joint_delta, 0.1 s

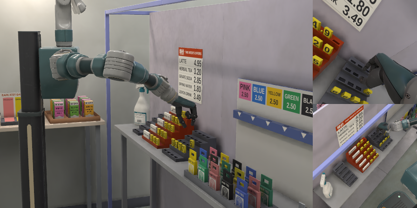R joints 97 55 -114 115 38 -47 73, 576 -140 134, 19 4 -98, 96 21 19, 10, tips 15 29 124, 15 65 126, 7 44 74, -10 40 66, -21 39 60. Torso joints 623. Base. Camera 218 -1996 519, 12 98 -16, 99 -12 0

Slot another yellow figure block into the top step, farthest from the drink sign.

R498563474484488570463501t500499500i500500500m500500500r500501499l500500500 T497 B500500500
